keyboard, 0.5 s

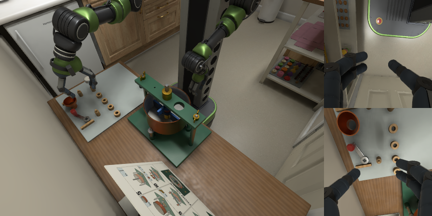R -325 477 459, 2 100 1, 78 -2 62, 63, tips 0 -40 146, 12 39 147, -12 39 147. L 161 702 646, 0 100 0, 73 0 68, 36, tips 0 27 146, 12 -26 147, -12 -26 147. Base. Camera 1429, -3 80 60, 100 4 0

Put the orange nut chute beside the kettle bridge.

R> a83 f52 w23
